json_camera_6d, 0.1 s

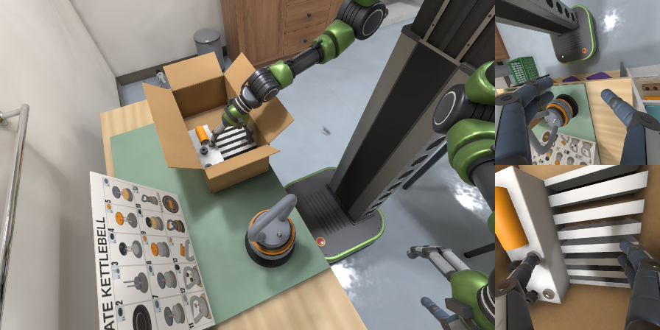R -58 -85 852, -18 61 77, 92 -16 35, 121, tips 0 -70 145, 12 68 147, -12 68 147. L 334 215 452, 2 14 99, 8 99 -15, 70, tips 0 44 145, 12 -43 147, -12 -43 147. Base. Camera 776, -5 -55 -83
{"right": {"position": [-0.058, -0.085, 0.852], "rotation": [-0.342, -0.772, 0.535, 0.922, -0.164, 0.352], "gripper": 0.121, "thumb": [0.000, -0.070, 0.145], "index": [0.012, 0.068, 0.147], "middle": [-0.012, 0.068, 0.147]}, "left": {"position": [0.334, 0.215, 0.452], "rotation": [0.997, -0.081, -0.008, 0.079, 0.986, -0.145], "gripper": 0.070, "thumb": [0.000, 0.044, 0.145], "index": [0.012, -0.043, 0.147], "middle": [-0.012, -0.043, 0.147]}, "base": [0.000, 0.000, 0.000]}

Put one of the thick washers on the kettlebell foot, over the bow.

{"right": {"position": [-0.054, -0.074, 0.846], "rotation": [-0.355, -0.768, 0.533, 0.917, -0.175, 0.358], "gripper": 0.120, "thumb": [0.000, -0.069, 0.146], "index": [0.012, 0.069, 0.146], "middle": [-0.012, 0.069, 0.146]}, "left": {"position": [0.334, 0.215, 0.452], "rotation": [0.997, -0.082, -0.009, 0.080, 0.986, -0.146], "gripper": 0.070, "thumb": [0.000, 0.044, 0.146], "index": [0.012, -0.043, 0.147], "middle": [-0.012, -0.043, 0.147]}, "base": [0.000, 0.000, 0.000]}
